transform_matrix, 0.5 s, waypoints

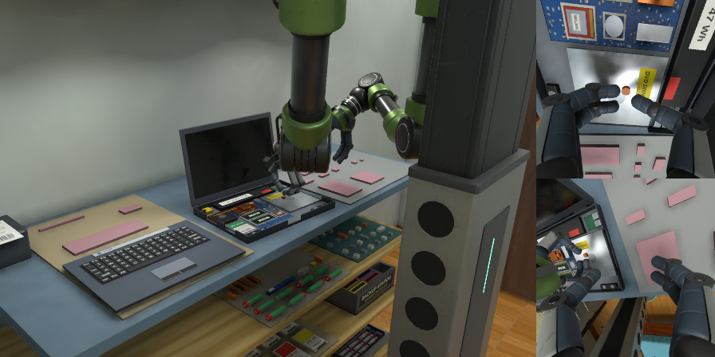R 411 -313 970, 19 26 -95, -24 -92 -30, 70, tips 0 -44 146, 12 43 147, -12 43 147. L 453 -167 879, 0 0 -100, 100 -8 0, 14, tips 0 16 129, 12 -15 130, -12 -15 130. Base. Camera -419 865 1441, 63 -69 -36, -74 -68 2
right matrix: 0.952 -0.238 0.193 0.411 -0.283 -0.925 0.255 -0.313 0.118 -0.297 -0.947 0.970; gripper: 0.070; thumb: 0.000 -0.044 0.146; index: 0.012 0.043 0.147; middle: -0.012 0.043 0.147
left matrix: 0.078 0.997 -0.002 0.453 0.997 -0.078 -0.001 -0.167 -0.002 -0.002 -1.000 0.879; gripper: 0.014; thumb: 0.000 0.016 0.129; index: 0.012 -0.015 0.130; middle: -0.012 -0.015 0.130
base: 0.000 0.000 0.000

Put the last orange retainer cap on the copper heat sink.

right matrix: 0.952 -0.238 0.193 0.411 -0.283 -0.925 0.254 -0.313 0.118 -0.297 -0.948 0.970
left matrix: 0.078 0.997 0.003 0.454 0.997 -0.078 -0.003 -0.158 -0.003 0.003 -1.000 0.867; gripper: 0.013; thumb: 0.000 0.016 0.130; index: 0.012 -0.014 0.130; middle: -0.012 -0.014 0.130
